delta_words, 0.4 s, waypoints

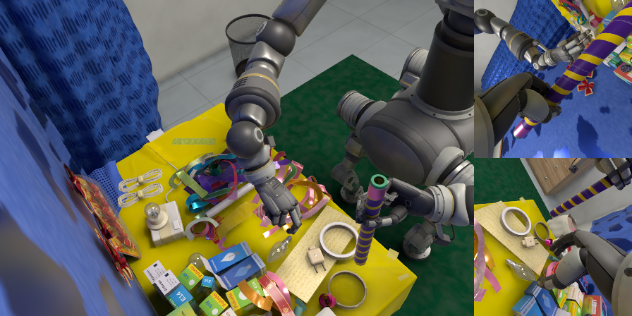R 8 745 431, -14 98 -17, 76 -1 -65, 52, tips 13 8 104, 20 73 105, 5 71 105, -8 34 56, -18 33 50. L 150 598 337, -80 -16 -58, 59 1 -81, 0, tips 12 -33 103, 19 -45 104, 5 -42 103, -8 -37 47, -18 -35 43. Camera 879, -9 77 63, 99 11 0

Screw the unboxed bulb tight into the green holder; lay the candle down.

R right 4 down 58 near 4 tipaway 0 open 1t499499500i500498500m500501501r500500500l500500500 L left 1 tipaway 0t501489496i499507497m500502499r500501500l500500500
